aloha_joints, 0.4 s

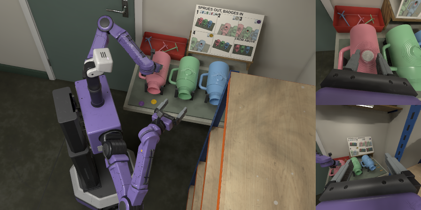R joints 150 97 87 138 90 56 -3, 382 -214 481, 80 59 -7, 59 -78 20, 94. L joints 142 50 48 132 37 112 83, 467 277 178, 49 51 -70, 72 -69 0, 48. Torso joints 638. Base. Camera -5 -954 1777, 20 50 -84, 95 -32 4
[2.471, 0.865, 0.837, 2.312, 0.640, 1.963, 1.444, 0.51, 2.619, 1.692, 1.520, 2.417, 1.567, 0.976, -0.050, 1.00, 0.638, 0.000, 0.000, 0.000]

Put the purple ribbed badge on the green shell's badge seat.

[2.395, 0.613, 1.049, 2.392, 0.793, 2.174, 1.711, 0.53, 2.618, 1.688, 1.519, 2.415, 1.565, 0.975, -0.048, 1.00, 0.638, 0.000, 0.000, 0.000]
